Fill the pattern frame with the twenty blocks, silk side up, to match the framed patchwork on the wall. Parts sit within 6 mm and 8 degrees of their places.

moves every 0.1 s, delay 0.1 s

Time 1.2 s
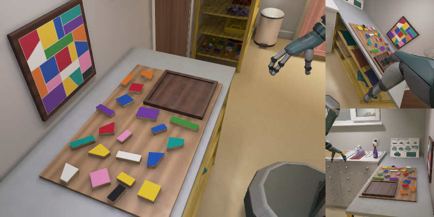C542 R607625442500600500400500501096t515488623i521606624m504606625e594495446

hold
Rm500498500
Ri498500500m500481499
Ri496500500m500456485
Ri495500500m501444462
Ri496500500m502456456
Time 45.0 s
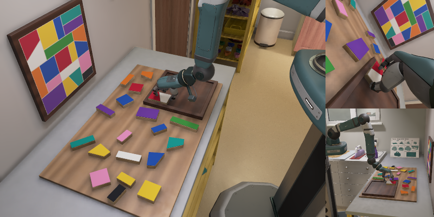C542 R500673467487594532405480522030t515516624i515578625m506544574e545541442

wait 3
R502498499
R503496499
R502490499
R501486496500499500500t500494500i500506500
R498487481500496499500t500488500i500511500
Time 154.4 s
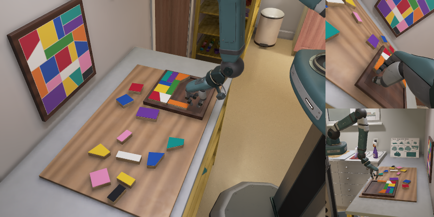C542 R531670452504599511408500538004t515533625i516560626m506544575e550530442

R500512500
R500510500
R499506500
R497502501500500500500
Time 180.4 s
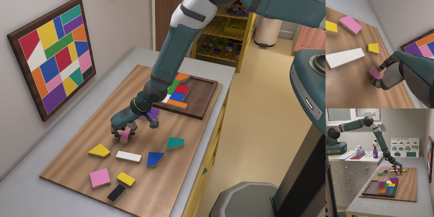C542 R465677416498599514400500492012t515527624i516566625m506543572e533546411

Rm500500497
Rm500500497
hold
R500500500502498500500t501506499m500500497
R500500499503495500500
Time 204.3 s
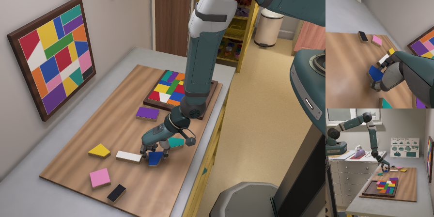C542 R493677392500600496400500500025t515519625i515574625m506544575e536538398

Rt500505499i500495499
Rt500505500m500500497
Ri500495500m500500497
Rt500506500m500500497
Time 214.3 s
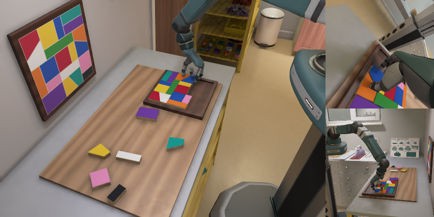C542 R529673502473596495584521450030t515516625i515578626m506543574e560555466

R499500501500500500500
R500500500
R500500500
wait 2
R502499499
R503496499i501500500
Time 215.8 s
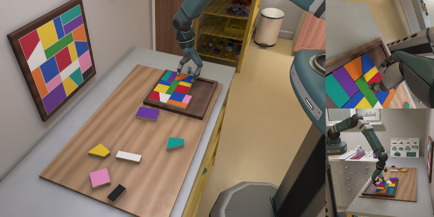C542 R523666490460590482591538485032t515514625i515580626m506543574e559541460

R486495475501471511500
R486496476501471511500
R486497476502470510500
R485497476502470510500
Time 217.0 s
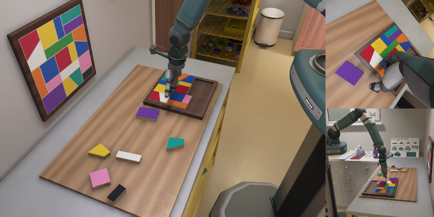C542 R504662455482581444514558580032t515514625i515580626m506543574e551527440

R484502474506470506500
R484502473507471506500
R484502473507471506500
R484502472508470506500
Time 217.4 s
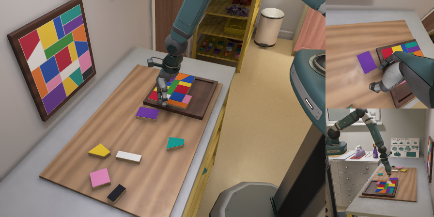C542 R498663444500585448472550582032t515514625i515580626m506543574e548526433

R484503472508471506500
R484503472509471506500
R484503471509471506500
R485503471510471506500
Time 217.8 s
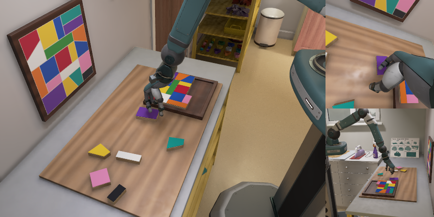C542 R492665433512592463433536566032t515514625i515580626m506543574e544527426

R485503471510471506500
R486503470510472506500
R486504470511472506500
R486504470512472506500
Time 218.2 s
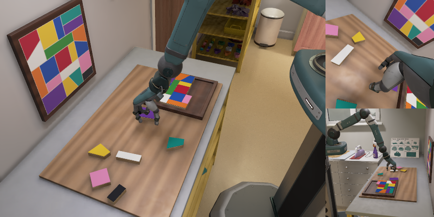C542 R486666421516597484408520535032t515514625i515580626m506543574e541529418

R486504470512472507500
R487505469512473507500
R488506469513473508500
R488505470514473508500
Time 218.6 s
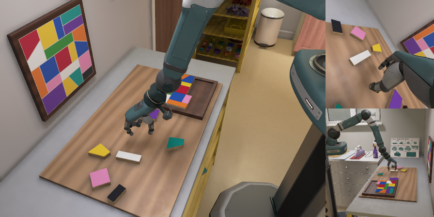C542 R480668410507599508400508496032t515514625i515580626m506543574e538532409

R488506470514474508500
R489507471514475508500
R490507474512479508500
R492506479510483507500
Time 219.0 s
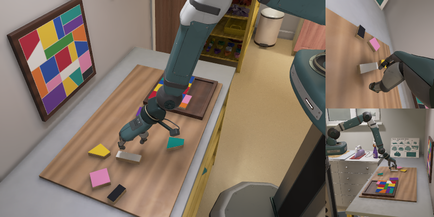C542 R474671398488595528409501459032t515514625i515580626m506543574e536536401

R495505485508488505500
R497504490505492503500
R498502495
R500501498
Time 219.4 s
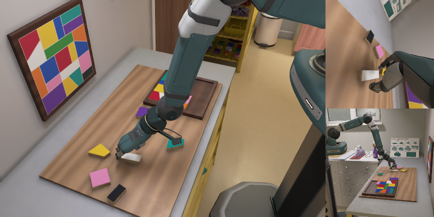C542 R471673393476591535417500444032t515514625i515580626m506543574e535540396

R501500499500500500500
hold
R500501500
R500505500
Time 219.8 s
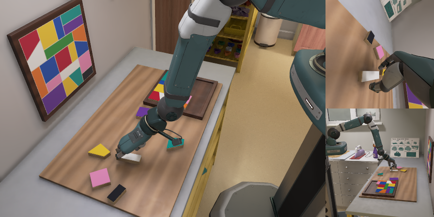C542 R471673392476591535417500444032t515514625i515580626m506543574e535540396

R501509499t500501500i500499500
R501510499t500505499i500495499m500500499
R500509500t500501500i500499500m500500501
hold
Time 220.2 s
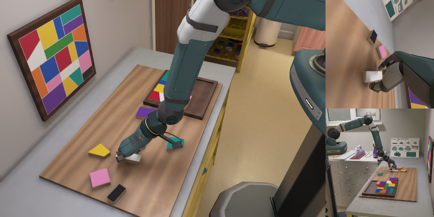C542 R471676392476591535417500444029t515516624i515577625m506543574e534543395

R501502500t500499500i500501500m500500501
Rt500505500i500495500
R500500500t500505500
Rt500505500
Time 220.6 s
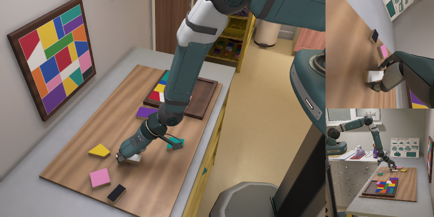C542 R472678392476591535417500444027t515518625i515576625m506543575e533545395

Rt500505500i500495500
Ri500495500
Rt500504500i500495500
Rt500505500i500495500
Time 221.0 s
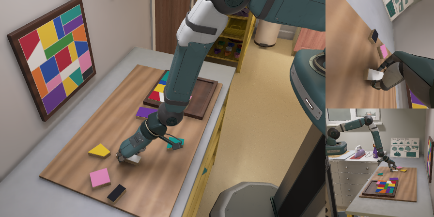C542 R471677392476591535417500444020t515522625i515571625m506543575e533545395

Rt500501500i500499500
Rt500504499i500496499m500500499
Rt501505498i501494498m500500497
hold
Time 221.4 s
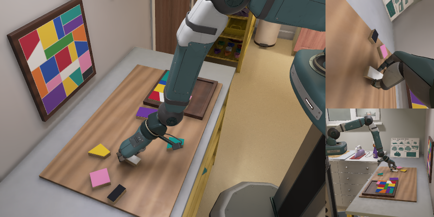C542 R471677392476591535417500444016t515525624i515568625m506543574e533545395

Rt500506499i500494499m500500497
Rm500500497
Rm500500497
Ri501495499m500500497
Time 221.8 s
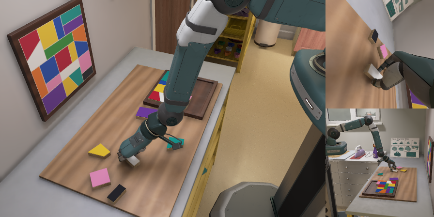C542 R471678392476591535417500444013t515527624i515566625m507543570e533545395

Ri501494499m500500497
R500500500499501499500m500500497
R500500500497503498500
R499499501495506497500t500506499m500501498
R498499501493509496500
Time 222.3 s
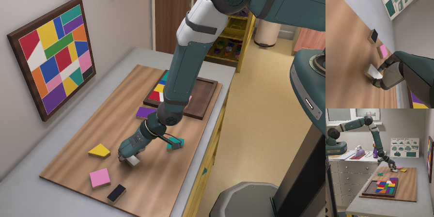C542 R472678392478592534416500446013t515527624i515566625m507543566e533544396

R498500501491511496500
R499500502491512496500
R499499502491513496500
R499500502490513496500
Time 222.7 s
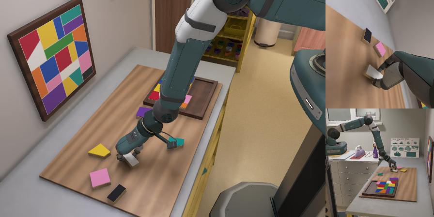C542 R471677392489596525408500460013t515527624i515566625m507544565e534544397

R499500502490513497500
R499500502491513498500
R499500502491512498500
R500500502492511499500
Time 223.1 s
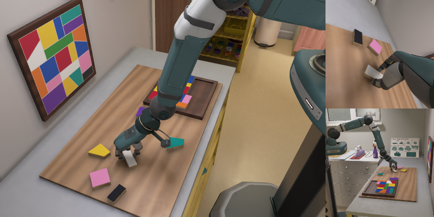C542 R471677393497599512402500479013t514527624i515566625m507544565e534543398

R500500502494508499500
R500499501497505499500
R501493502498503500500
R504487505
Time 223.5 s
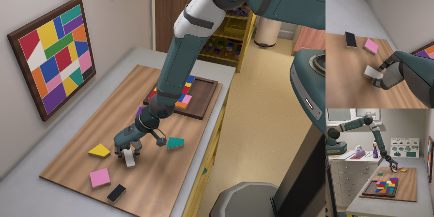C542 R471677393500600503400500491013t515527624i515566625m507544565e534543399

R513486517501502500500
R523487531502504500500
R531488542502506500500
R537489549503507500500
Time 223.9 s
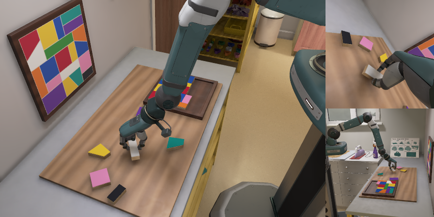C542 R477672400500600504400500496013t515527624i515566625m507544565e536537403

R539489553503508500500
R539490553503509500500
R540492554503510499500
R540493555503511499500
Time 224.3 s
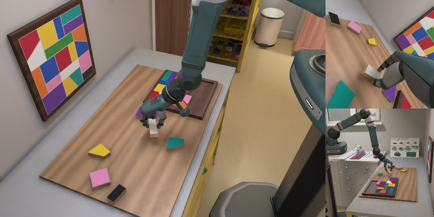C542 R493667422500600508400499508013t515527624i515566625m507544565e541529416

R539495555503512499500
R540497555503512499500
R541500556503512499500
R541502556503513499500
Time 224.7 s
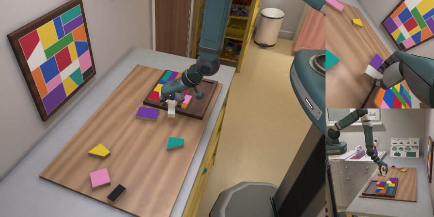C542 R510665444502599511403499525013t515527624i515566625m507544565e548525431

R540504555503513498500
R538506553503512498500
R534506547503511499500
R528506539502509499500
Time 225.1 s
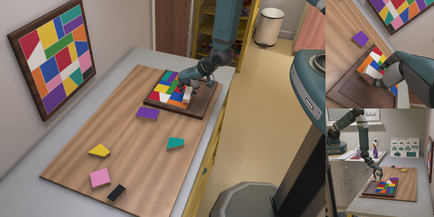C542 R526666467506599514410500543013t515527624i515566625m507544565e556526446

R520505528501506499500
R513504518501504499500
R507503509
R503501503
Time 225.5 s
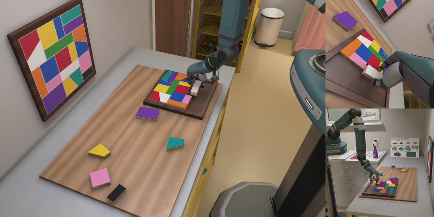C542 R535668479509598515415500552013t515527624i515566625m507544565e562528455

hold
hold
R501502501500501500500
R501504501499502501500
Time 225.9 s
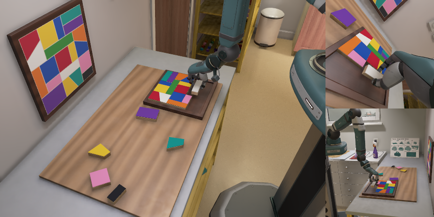C542 R536669480509598516415500552013t515527624i515566625m507544565e562528455

R501506500
R500508500500501501500
R500510499
R499510498500500500500
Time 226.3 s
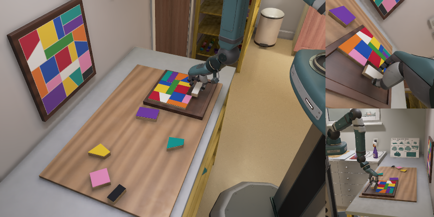C542 R536672480508599515416499554013t515527624i515566625m507544565e561531456

R499508499
R500506499t501504499i500496499
Rt500501500i500499500
Rt500499500i500501500
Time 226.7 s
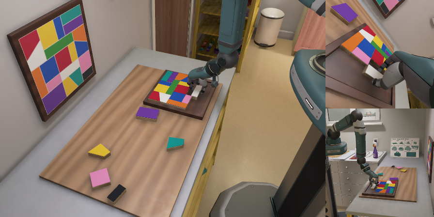C542 R536675480508599514416499554013t515527624i515566625m507544565e560535458

Rt500497500i500503500
Rt500496500i500503500
Rt500497500i500503500
Rm500499503
Rm500499505
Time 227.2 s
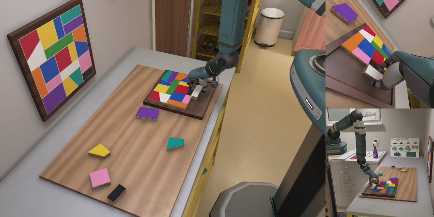C542 R536675480508599514416499554018t515523624i515569625m507544565e560535457

Ri500501500m500500506
R501499500503499502500m500500506
R501498499507498505500
R502498499511497507500
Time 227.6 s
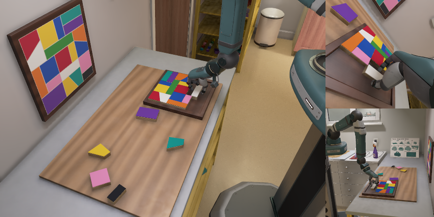C542 R536675480507598516416497554019t515523624i515571625m507544571e560535458

R502498499513497507500
R502498498512497507500m500500501
R501498498511497507500
R497499501
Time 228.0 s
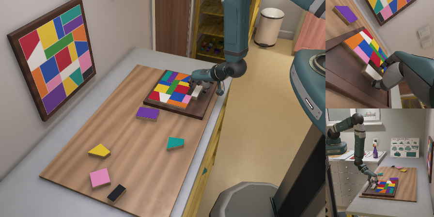C542 R536674480496594533415479548019t515523624i515571625m507543573e558541459

R492500504
R489501505499500501500
R489500504
R492500503
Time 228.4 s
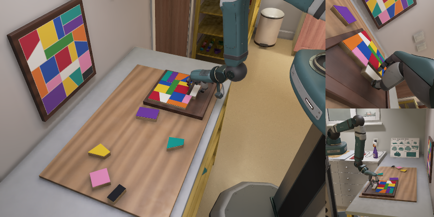C542 R533673481491592537415474545019t515523624i515571625m507543574e557543459

R495500502
R497500501500500500500
hold
hold
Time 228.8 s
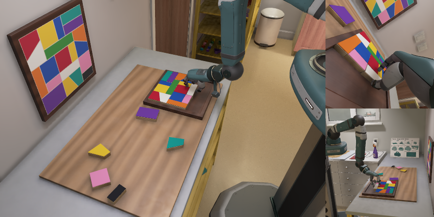C542 R531673482491593537415474545019t515523624i515571625m507543574e556543459

hold
R502498499
R503496498
R502492499
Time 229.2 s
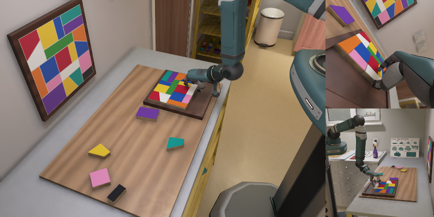C542 R531673482491593537415474545019t515523624i515571625m507543574e556543459

R499487498t501494500i500506500
R487484491498497499500t501482500i500518500
R474484482496493497500t500472500i500528500
R462488473495490495500t500476500
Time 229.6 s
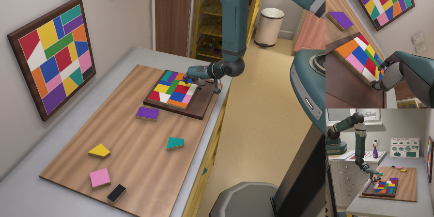C542 R529668480490593535414474544028t515517624i515577626m507543574e557537456

R453493467494488494500
R449498464493488494500
R448502463494488494500
R449507463494489493500
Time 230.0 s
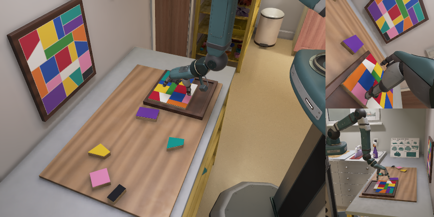C542 R511665467494596526406485530063t515493624i515600625m507543574e551530443

R452511464495490493500
R460512469496492495500
R469512476497494496500
R479511483498496497500
